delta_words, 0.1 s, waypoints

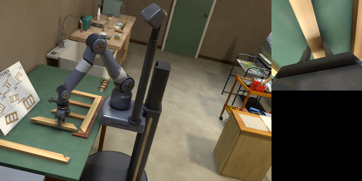R -272 970 1261, 0 100 0, 11 0 99, 42. Base. Camera 1002, 9 46 88, 98 -20 0

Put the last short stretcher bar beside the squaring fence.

R right 6 down 14 near 1 tipaway 0 close 10 B500500500
